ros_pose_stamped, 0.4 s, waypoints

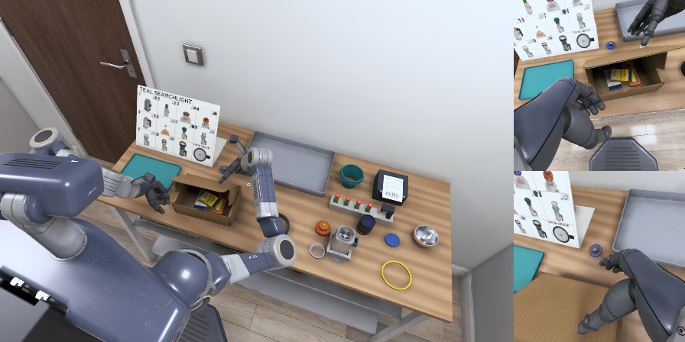R 565 -54 148, -40 57 -72, 90 9 -43, 96, tips 15 -12 123, 21 104 125, 4 106 125, -13 107 121, -28 104 102. L 323 58 206, -11 -44 -89, -91 -31 27, 28, tips 15 -25 124, 21 -68 125, 4 -68 125, -13 -70 121, -27 -71 109. Base. Camera -62 -433 1123, 56 23 -80, 40 -92 1
right_pose: {position: {x: 0.5655, y: -0.0542, z: 0.1480}, orientation: {x: -0.670, y: -0.640, z: -0.057, w: 0.372}}
right_gripper: {position: 0.0960}
right_thumb: {thumb_x: 0.0151, thumb_y: -0.0119, thumb_z: 0.1231}
right_index: {index_x: 0.0212, index_y: 0.1043, index_z: 0.1247}
right_middle: {middle_x: 0.0037, middle_y: 0.1065, middle_z: 0.1255}
right_ring: {ring_x: -0.0126, ring_y: 0.1071, ring_z: 0.1214}
right_little: {little_x: -0.0281, little_y: 0.1041, little_z: 0.1024}
left_pose: {position: {x: 0.3226, y: 0.0581, z: 0.2057}, orientation: {x: 0.805, y: -0.545, z: 0.080, w: 0.220}}
left_gripper: {position: 0.0279}
left_thumb: {thumb_x: 0.0152, thumb_y: -0.0252, thumb_z: 0.1241}
left_index: {index_x: 0.0209, index_y: -0.0682, index_z: 0.1253}
left_middle: {middle_x: 0.0039, middle_y: -0.0679, middle_z: 0.1250}
left_ring: {ring_x: -0.0130, ring_y: -0.0695, ring_z: 0.1212}
left_little: {little_x: -0.0273, little_y: -0.0710, little_z: 0.1090}
base: {forward: 0.0000, left: 0.0000, turn_left: 0.000}

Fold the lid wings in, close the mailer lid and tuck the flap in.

right_pose: {position: {x: 0.5621, y: -0.0233, z: 0.1301}, orientation: {x: -0.598, y: -0.705, z: 0.052, w: 0.379}}
right_gripper: {position: 0.0955}
right_thumb: {thumb_x: 0.0153, thumb_y: -0.0121, thumb_z: 0.1237}
right_index: {index_x: 0.0212, index_y: 0.1060, index_z: 0.1244}
right_middle: {middle_x: 0.0038, middle_y: 0.1067, middle_z: 0.1255}
right_ring: {ring_x: -0.0125, ring_y: 0.1067, ring_z: 0.1212}
right_little: {little_x: -0.0277, little_y: 0.1037, little_z: 0.1026}
left_pose: {position: {x: 0.3233, y: 0.0070, z: 0.2070}, orientation: {x: 0.781, y: -0.604, z: 0.014, w: 0.157}}
left_gripper: {position: 0.0281}
left_thumb: {thumb_x: 0.0154, thumb_y: -0.0250, thumb_z: 0.1241}
left_index: {index_x: 0.0209, index_y: -0.0683, index_z: 0.1250}
left_middle: {middle_x: 0.0039, middle_y: -0.0681, middle_z: 0.1251}
left_ring: {ring_x: -0.0130, ring_y: -0.0694, ring_z: 0.1211}
left_little: {little_x: -0.0274, little_y: -0.0708, little_z: 0.1089}
base: {forward: -0.0001, left: 0.0000, turn_left: 0.000}
